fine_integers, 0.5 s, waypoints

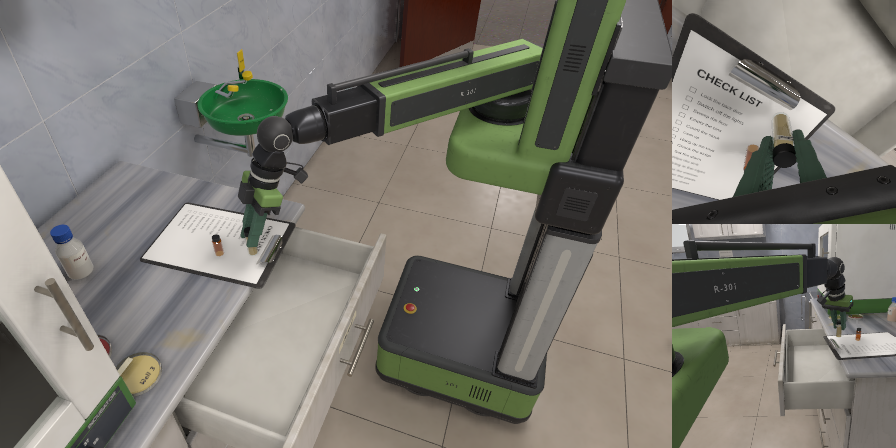R 513 532 251, 22 28 -94, -78 62 1, 24. Camera 25 1224 1032, 27 -69 -67, -93 -36 -2
51267,53160,25117,-12189,25315,2314,2410

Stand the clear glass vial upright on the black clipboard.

57862,44714,25101,-11044,25785,2089,1758
